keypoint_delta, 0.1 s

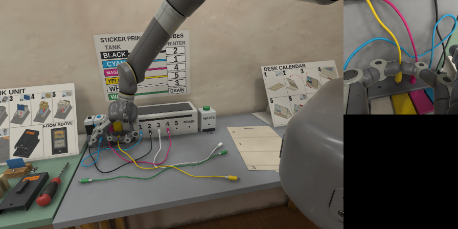R -238 360 662, -31 95 -5, -92 -31 -25, 0, tips 0 -12 158, 30 95 176, 0 8 160, -30 95 176. Base. Camera 405, -2 36 93, 100 6 0

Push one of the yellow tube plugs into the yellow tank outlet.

R497499513505500483505500483t500515490i500500500m500476483r500500500 B500500500
